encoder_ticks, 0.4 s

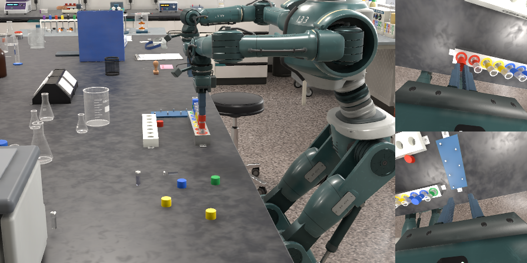R joints 101 83 -101 100 -89 89 -162, 399 -462 162, -1 0 -100, 0 -100 0, 33. L joints 90 -1 -99 85 91 -81 86, 396 -92 111, -1 0 -100, -1 -100 0, 8. Torso joints 300. Base. Camera 600 1770 613, -10 -95 -29, -99 10 0
3192,2988,895,3191,1037,3063,202,33,3069,2035,925,3017,3085,1122,3023,8,300,0,0,2048

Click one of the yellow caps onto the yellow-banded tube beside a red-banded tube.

3191,2988,894,3191,1037,3062,203,33,3077,2099,931,3078,3084,1118,3019,33,300,0,0,2048
